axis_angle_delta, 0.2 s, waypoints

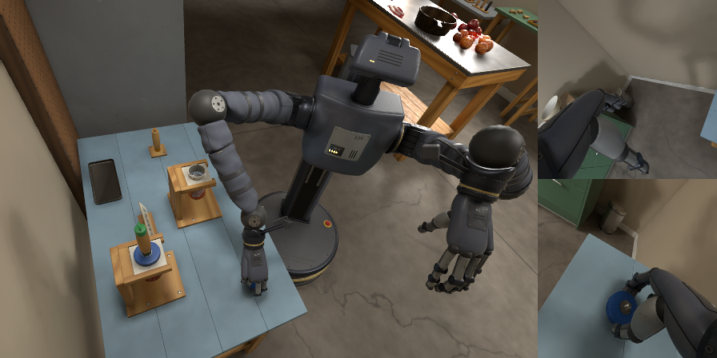R 543 -196 21, 0 0 -100, 93 38 0, 54, tips 15 11 125, 24 79 125, 6 80 125, -10 40 63, -21 39 57. L 595 85 450, 0 0 -100, -100 0 0, 96, tips 15 12 123, 21 -106 124, 4 -106 125, -13 -107 122, -28 -104 102. Base. Camera 904 -267 915, -65 4 -76, -16 97 19

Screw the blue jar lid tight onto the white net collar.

right position: -4.3 -4.7 7.0; rotation: 0.09 -0.13 0.99 25.8; gripper: 3.9; thumb: 0.1 2.1 -0.3; index: -0.1 -1.0 -0.1; middle: 0.0 -1.2 -0.2; ring: 0.0 0.1 -0.6; little: 0.0 0.1 -0.5
left position: -0.1 0.0 0.0; rotation: -0.33 -0.55 -0.77 0.1
base: 0.0 0.0 0.1
